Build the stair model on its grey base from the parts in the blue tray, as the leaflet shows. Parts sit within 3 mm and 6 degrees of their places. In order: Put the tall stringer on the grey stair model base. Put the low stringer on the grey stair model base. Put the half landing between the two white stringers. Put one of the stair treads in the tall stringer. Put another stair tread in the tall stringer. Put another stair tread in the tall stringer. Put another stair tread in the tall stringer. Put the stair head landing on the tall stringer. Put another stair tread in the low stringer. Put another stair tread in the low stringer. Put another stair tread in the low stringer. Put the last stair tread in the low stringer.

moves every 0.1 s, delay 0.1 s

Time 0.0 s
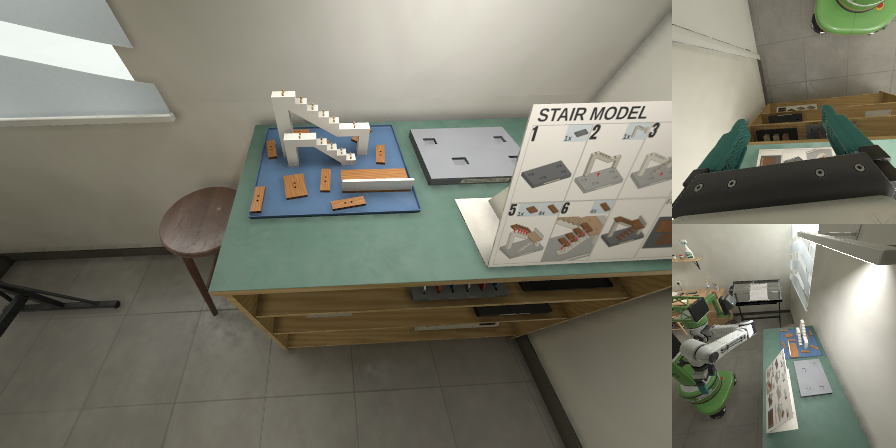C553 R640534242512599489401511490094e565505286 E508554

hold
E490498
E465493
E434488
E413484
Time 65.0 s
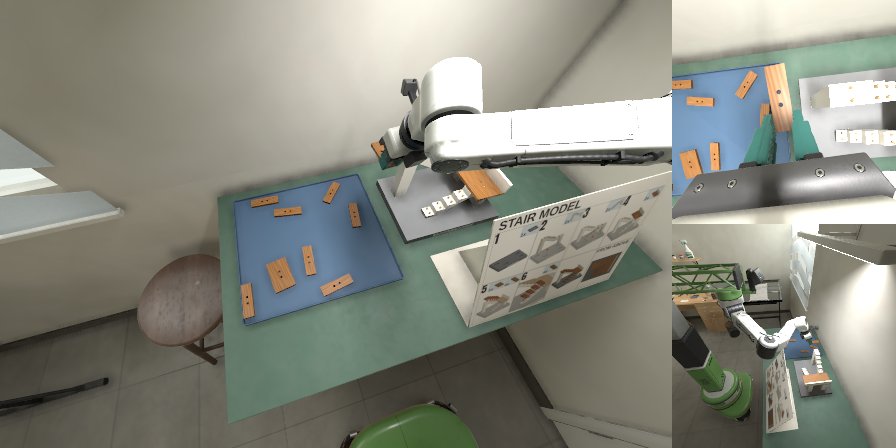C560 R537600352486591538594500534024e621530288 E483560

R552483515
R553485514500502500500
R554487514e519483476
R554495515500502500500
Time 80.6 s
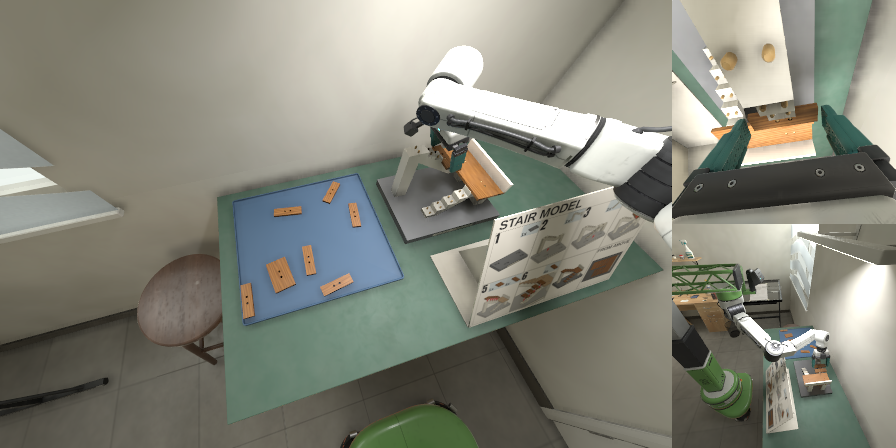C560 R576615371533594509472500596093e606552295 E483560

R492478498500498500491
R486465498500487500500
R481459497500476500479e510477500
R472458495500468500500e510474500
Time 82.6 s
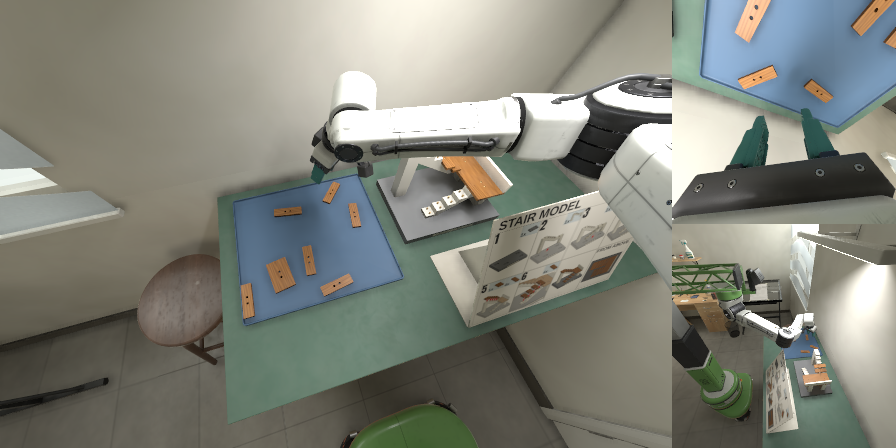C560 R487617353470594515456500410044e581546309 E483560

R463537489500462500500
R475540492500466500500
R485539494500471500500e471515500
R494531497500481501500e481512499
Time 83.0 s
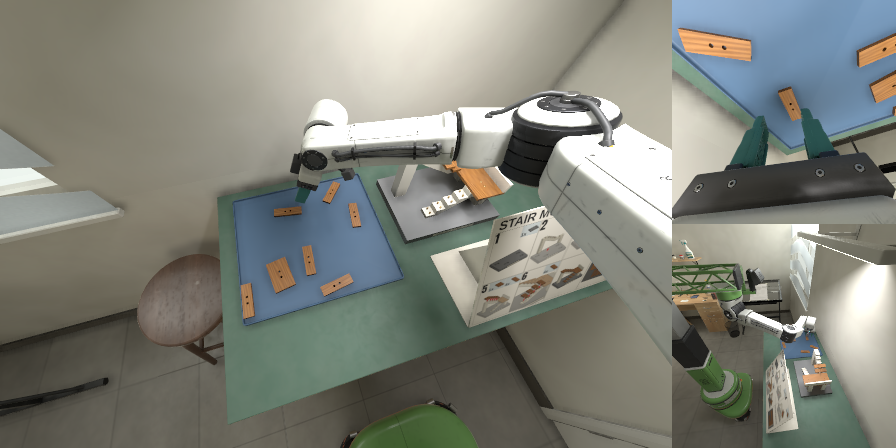C560 R475634349466594498504500400044e566552310 E483560

R498521499500490500500
R501511500
hold
hold
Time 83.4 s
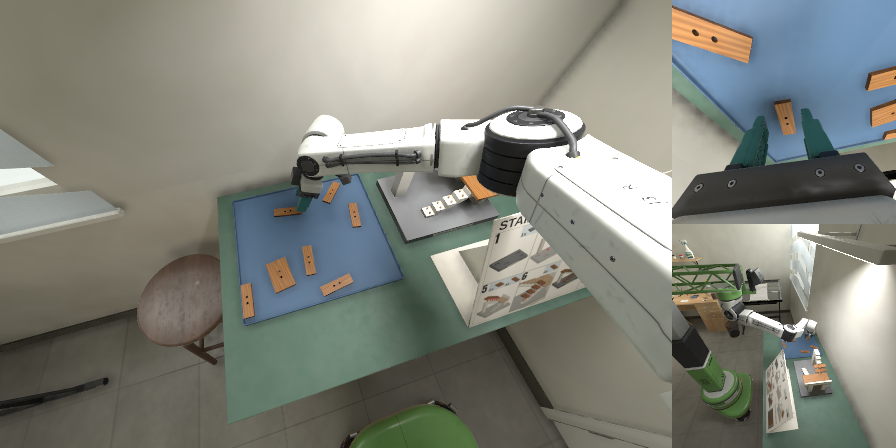C560 R475640349466594495513499401044e563555309 E483560

R500499500
hold
R498505499
R494516499
R491524498
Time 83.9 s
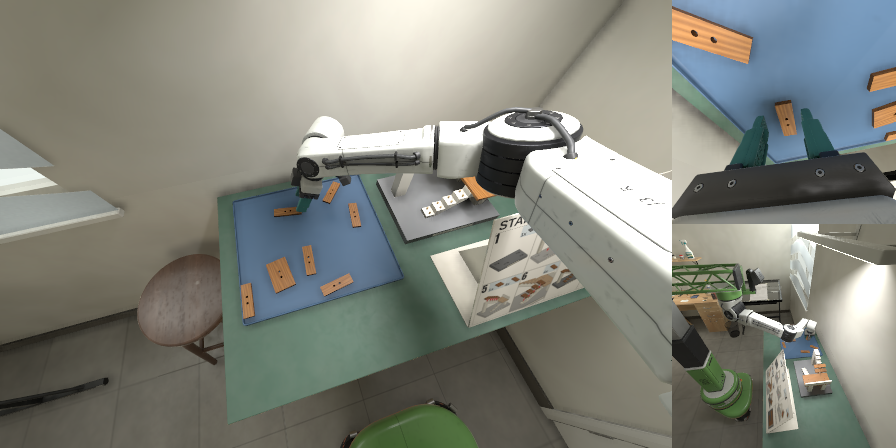C560 R474643349466594495513500401044e562556309 E483560

R491523498
R494515499501500501500
hold
R500501500
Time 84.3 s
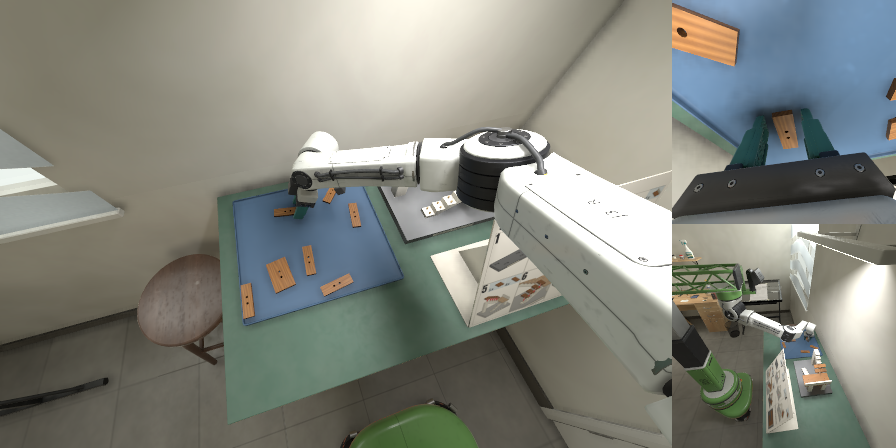C560 R471650348466594496513500401044e558561307 E483560

hold
R500500500500501500472
hold
hold
hold
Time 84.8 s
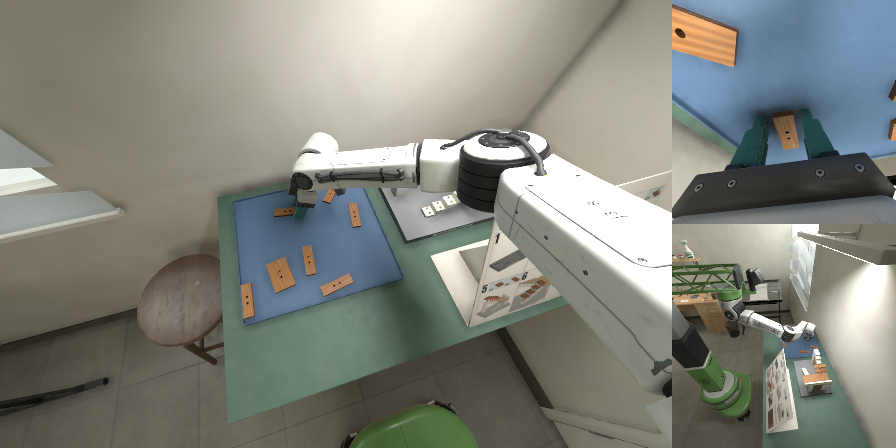C560 R471650349466594496512500401043e558561307 E483560

hold
hold
hold
hold
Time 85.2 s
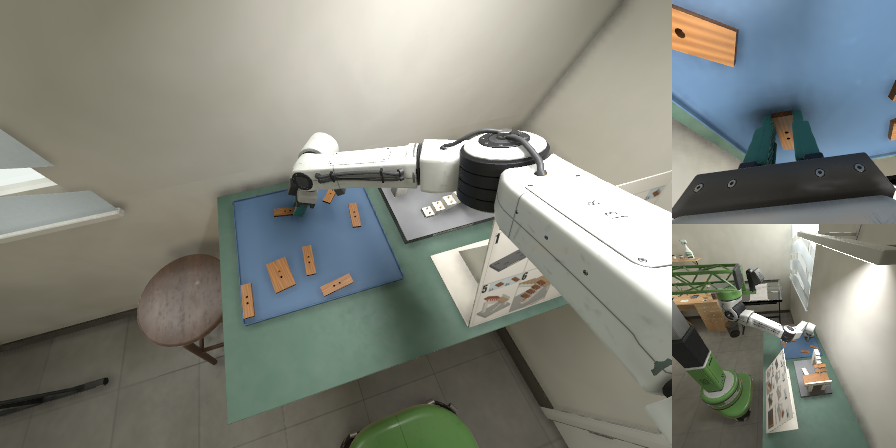C560 R471650349466594496512500401024e558561307 E483560

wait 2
R500488500
R501476500e508484506
R505461501500506500500e517476508
R510454501500512500500e526474507
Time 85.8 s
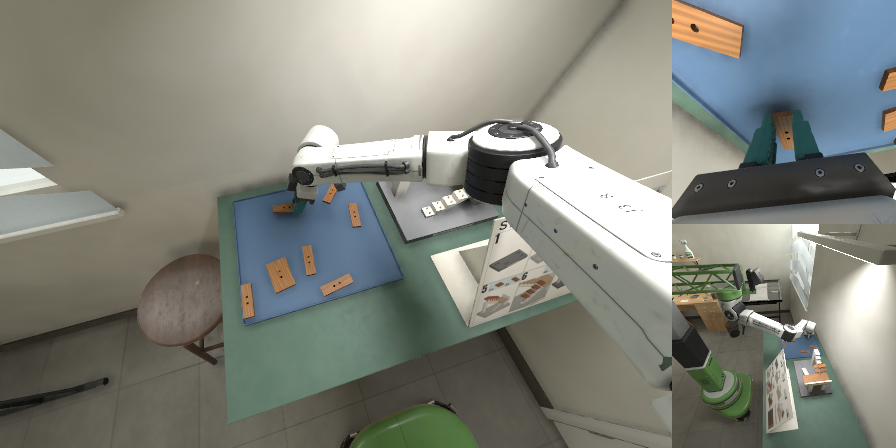C560 R472641349466594497509501400024e562556309 E483560

R519451503500516500500
R528454504499517500500
R536458506499518500500
R542464506499518500500e542480494
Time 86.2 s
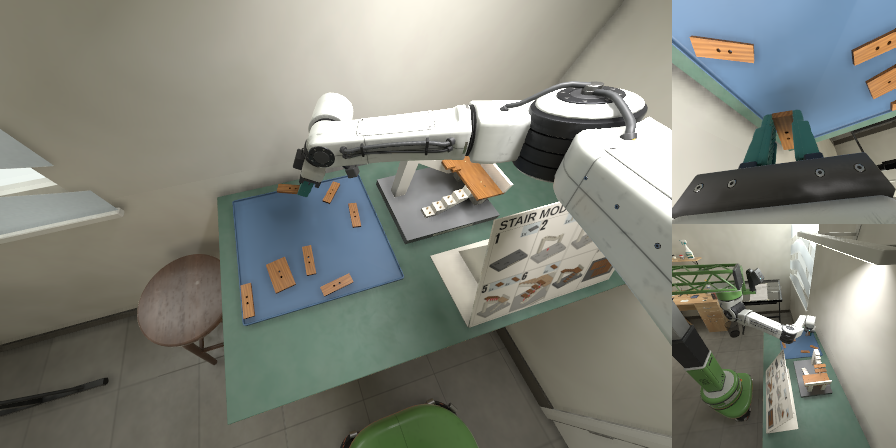C560 R480623350466594505488501401024e573548310 E483560

R547470506500518500500e544482490
R550474506500518500500e545485486
R551478507500519500500e542488484
R552480507500519500500e540489482
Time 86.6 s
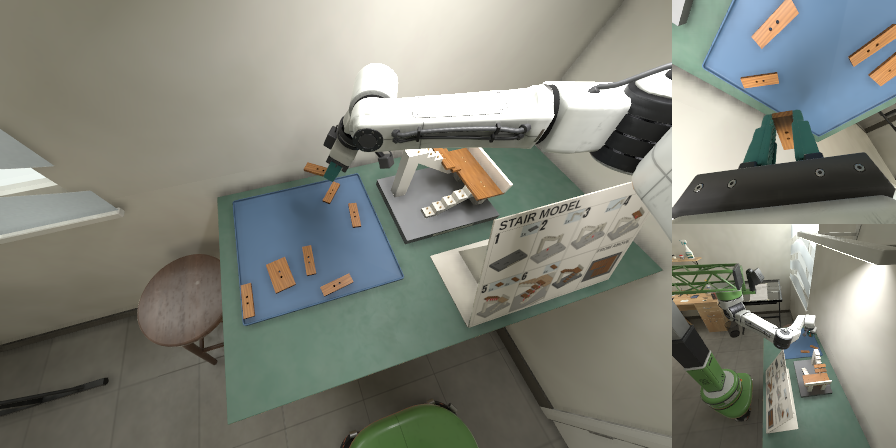C560 R503610353469594515458501409024e596540304 E483560

R553480507500518500500e539488480
R553480507499518500500e535488480
R553480507499518500500e534488478
R553481506500518500500e532488477
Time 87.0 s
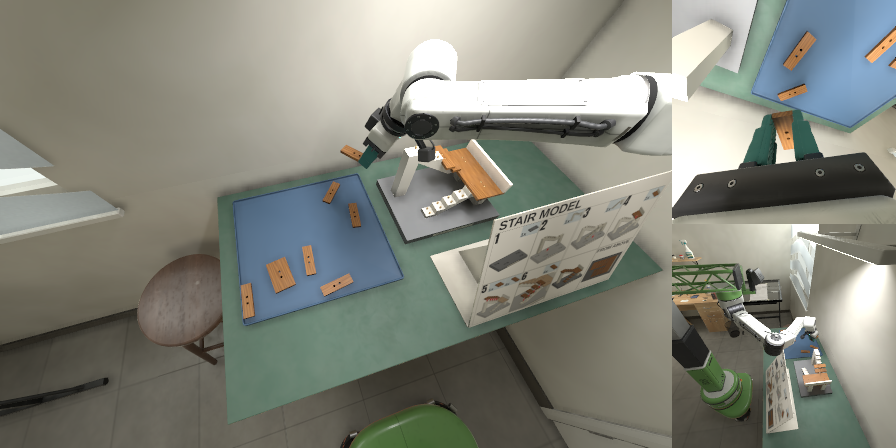C560 R525602356473594522436500423024e611535295 E483560

R553481506500518500500e530489476
R553481506500518500500e527489476
R554484507500519500500e526489475
R555488507500519500500
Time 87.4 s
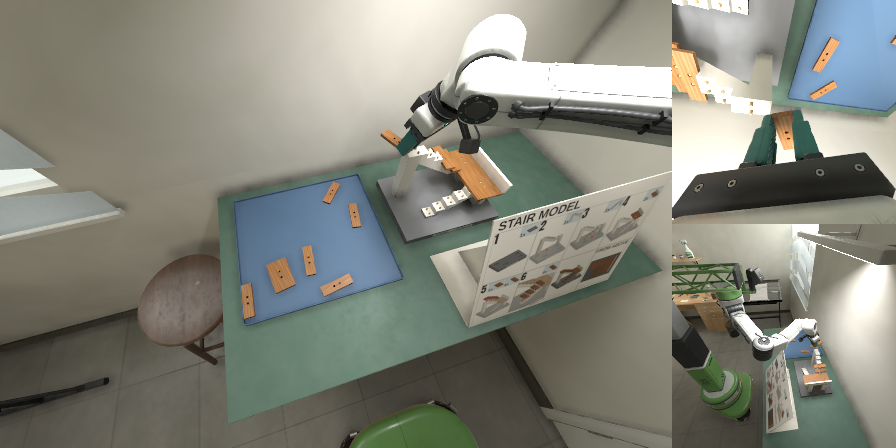C560 R545596359479594528420500440024e621532288 E483560

R555498506500518500500
R552508505500518499500
R538524504500516499500e509512487
R522533503500512500500
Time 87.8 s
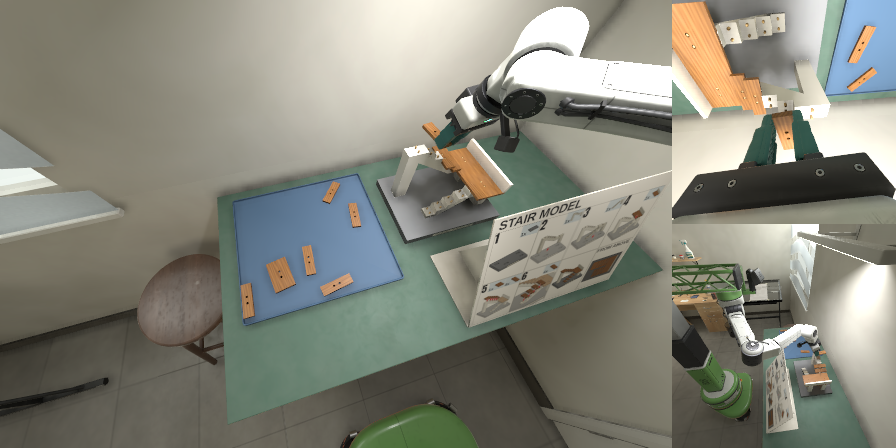C560 R567596361487594532407500464024e629531278 E483560

R509531501500507500500
R503523500
R500512500
R500504500
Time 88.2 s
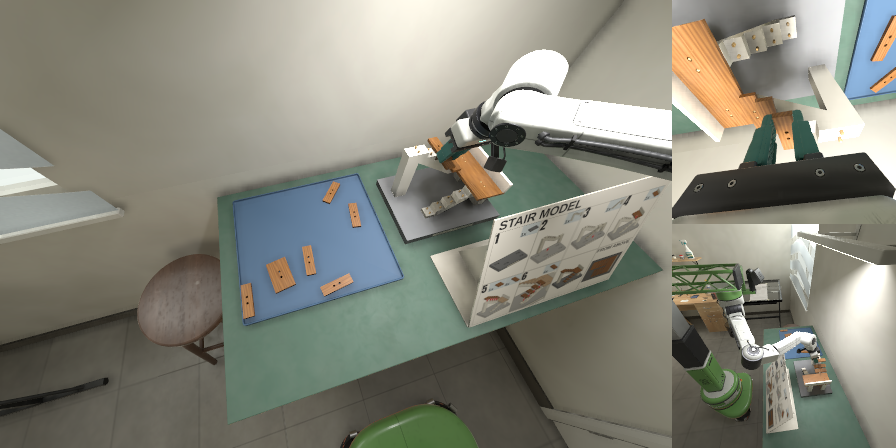C560 R570608362490594533404500472024e630539276 E483560

hold
hold
R500501499
R499502498
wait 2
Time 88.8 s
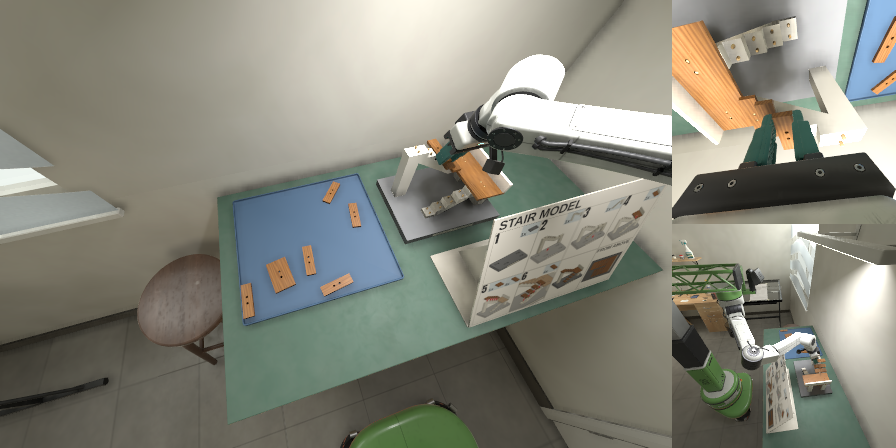C560 R570608361490594533404500472024e630540276 E483560

R500501500
R500503500
R500504500
R500504500
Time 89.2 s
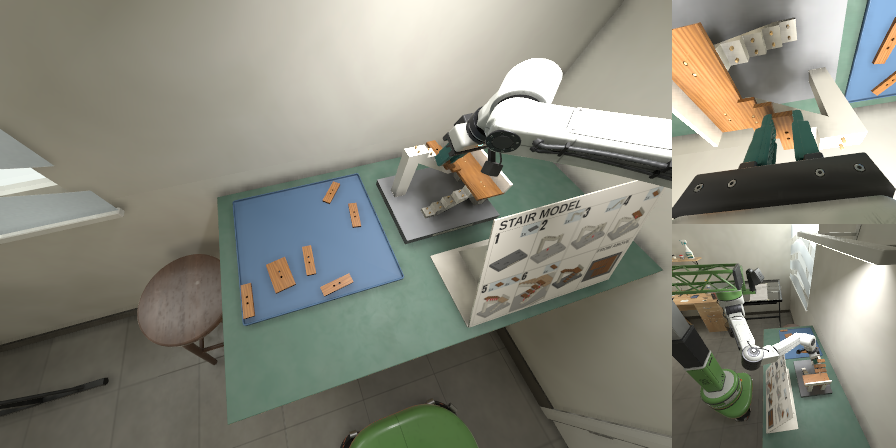C560 R570609361490594533404500472024e630540276 E483560

R500504500
R500504500
R500503500
hold
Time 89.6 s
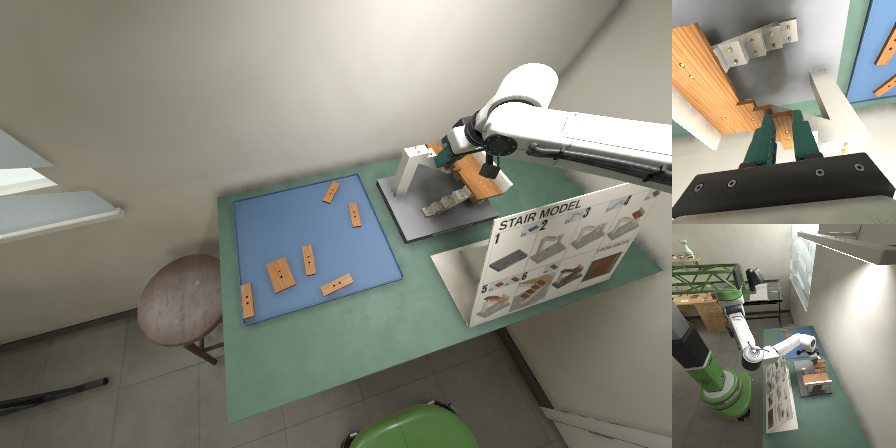C560 R570611361490594534404500472024e629541276 E483560

hold
R500500499
R500500499500500500510
R500499500
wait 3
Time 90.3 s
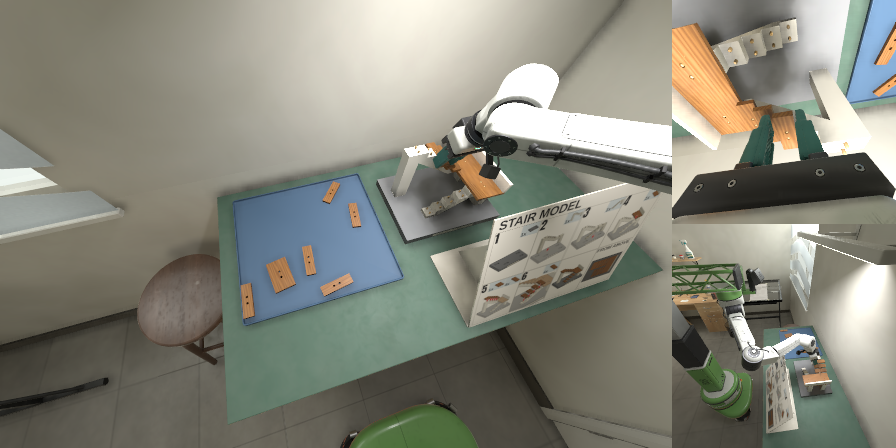C560 R570611361490594534404500472034e630541276 E483560

hold
R501489496
R499480490499497499500e505481498
R485482482496486498503
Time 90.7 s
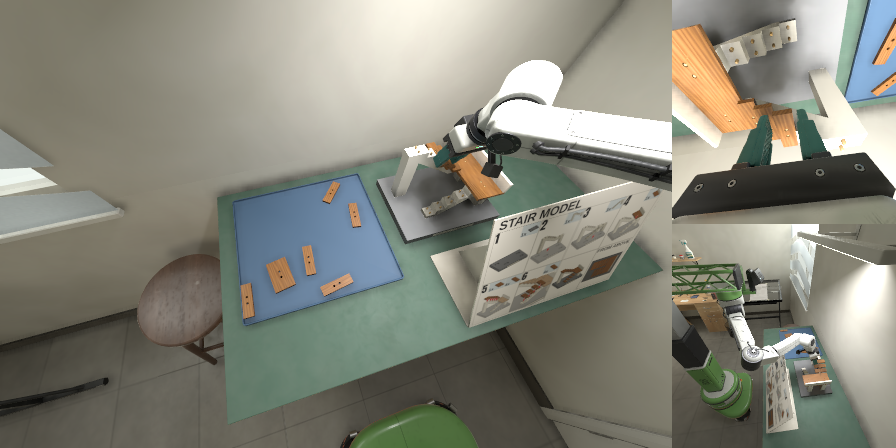C560 R570607360490594533405501470034e631538275 E483560

R469493475492474497505
R458504473490466495500
R456510474490463493508
R456514476491462491500e471490533
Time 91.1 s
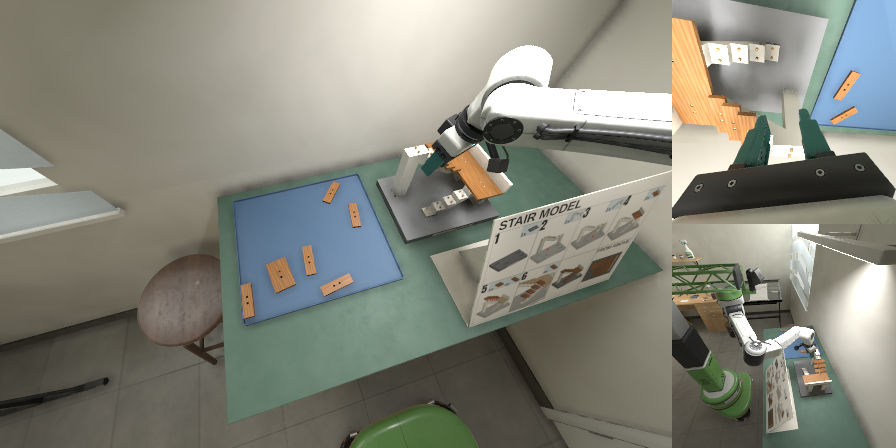C560 R557606350486597518422501437042e628533280 E483560

R457515478492462490500e467491534
R457515483494462489500e460494536
R456516488495462489500e454497536
R455515494497462488500e448498535
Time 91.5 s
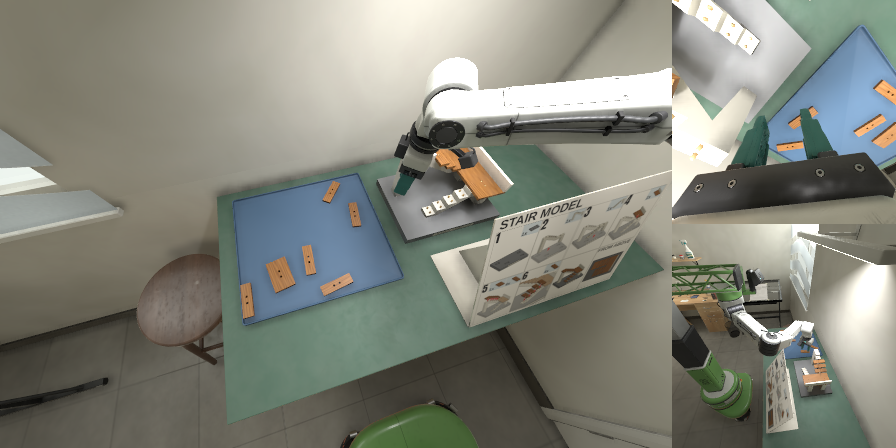C560 R539612342495600503467501405042e614529294 E483560

R455516499499463488500e442502533
R455516505501463488500e439503529
R456515511502462488500e438501524
R456515516504462489500
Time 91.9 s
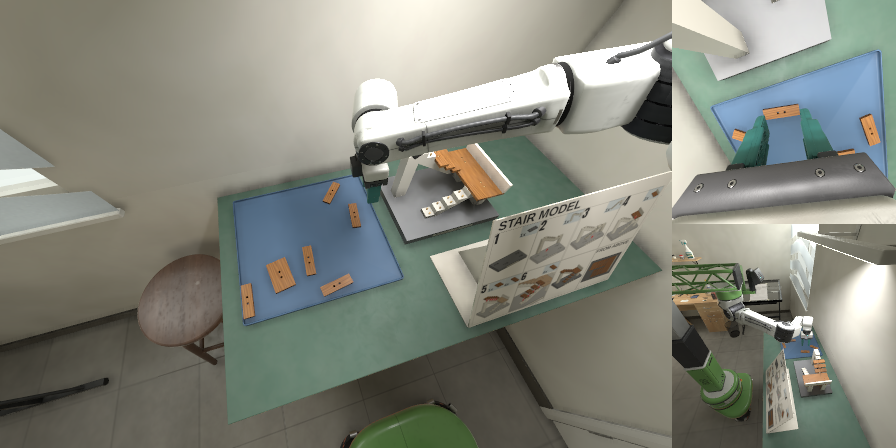C560 R518621343514599504529500404042e584530310 E483560

R457514519506462489500
R458518520507462490500
R459521520508463491500e453509504
R465525517509465493500e463512501
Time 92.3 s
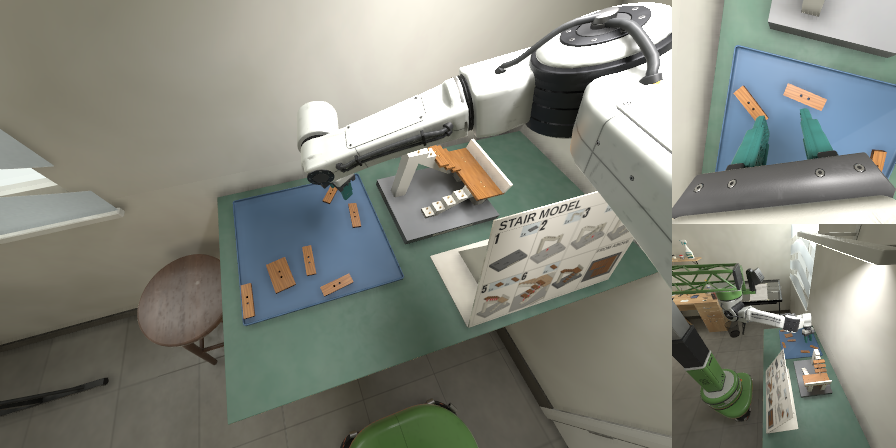C560 R500628352521595523574499433042e561534314 E483560

R472527514509469495500e473515499
R484526509506480497500
R494522503503490499500
R500512501
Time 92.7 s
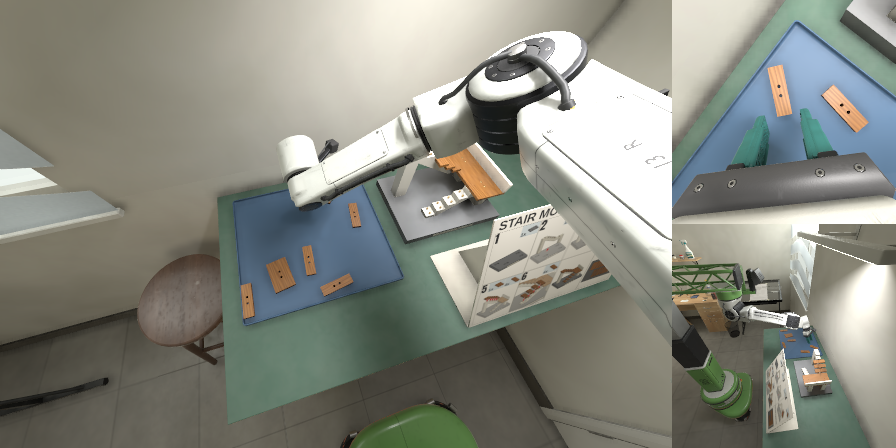C560 R492639356517591537591499460042e553540313 E483560

R500504500501499501500
hold
hold
hold
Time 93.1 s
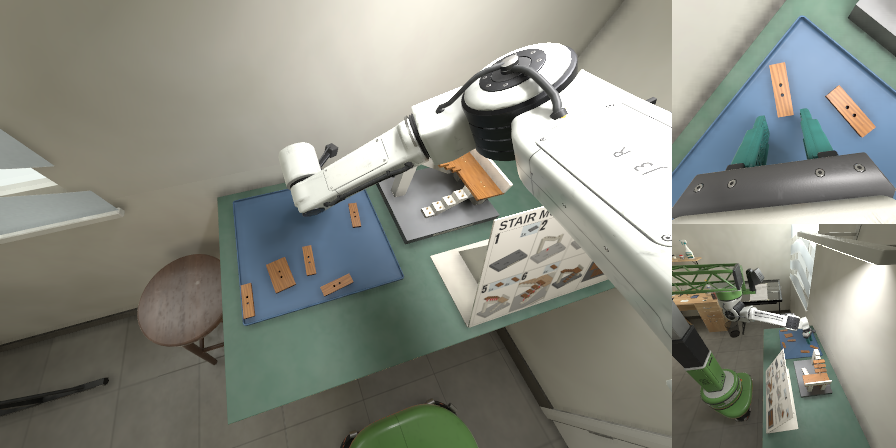C560 R492640356516591538592500461042e553541313 E483560

R503511504
R504522508e499520496
R504524509e501527494
R503518508e500522495
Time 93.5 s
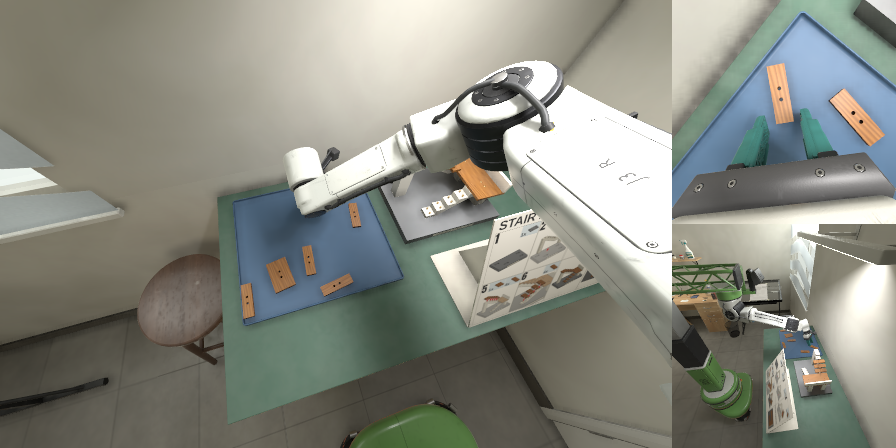C560 R493646358516591537592500460042e553544313 E483560

R503510505
R501504501
hold
R500500499500500500474
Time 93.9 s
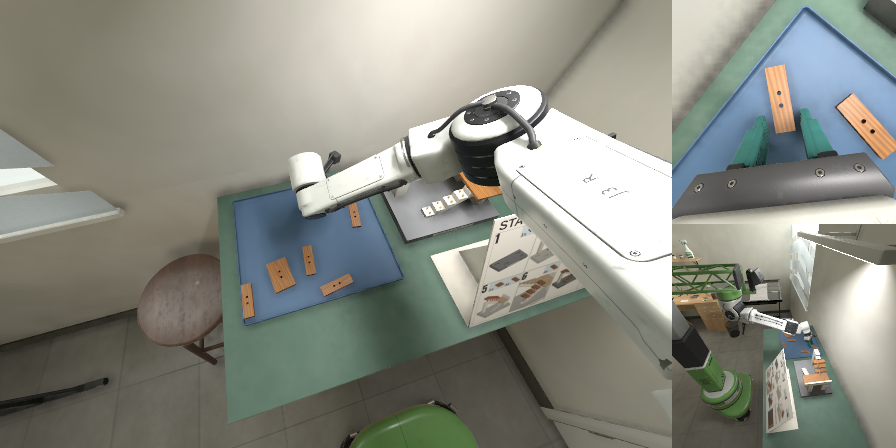C560 R494649359516591537592500460042e553550311 E483560

hold
R500499500
hold
hold
hold
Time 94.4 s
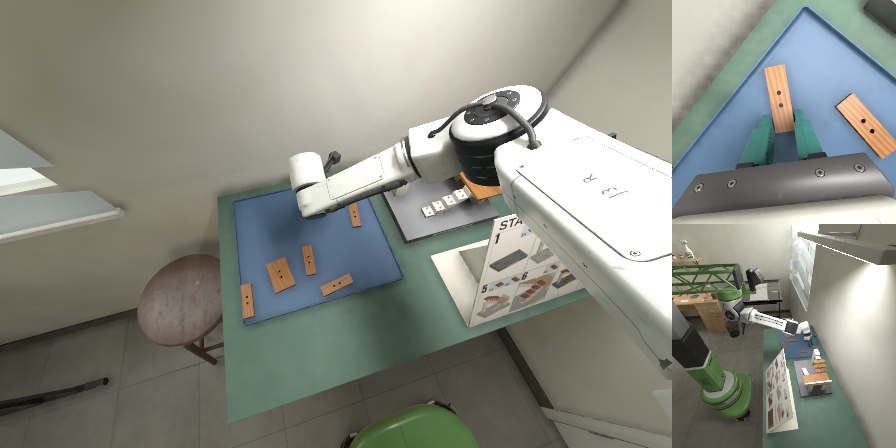C560 R494649359516591537592500460025e553550311 E483560

hold
hold
R500489500
R501476500500499500500
R504461500500496500500
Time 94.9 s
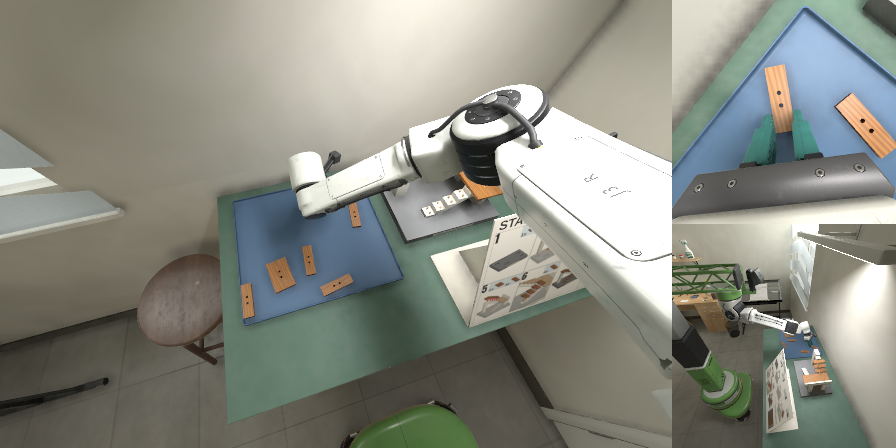C560 R494646359516591538592500461024e554547312 E483560

R508452500500493500500
R516449500500491500500e530459505
R524451500499490500500e537457501
R532454500499489500500e543460497
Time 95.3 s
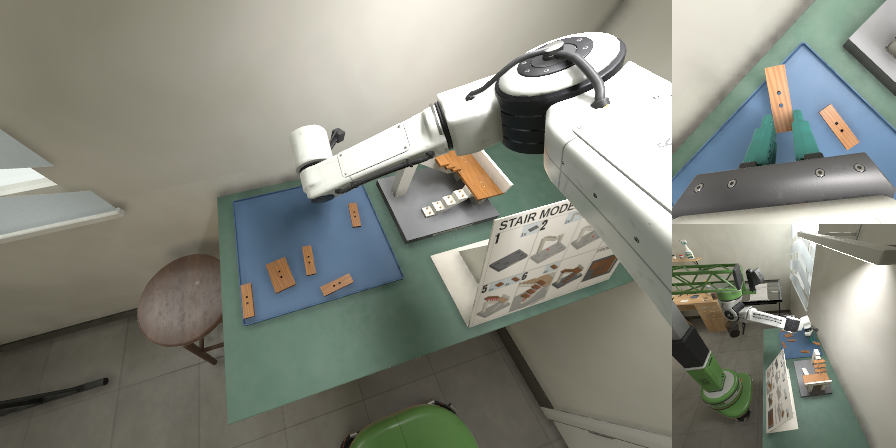C560 R498630360512591539595500469024e563536314 E483560

R537458500500488500500
R542463500500488500500
R544466500499489500500
R546469500499489500500e544466480
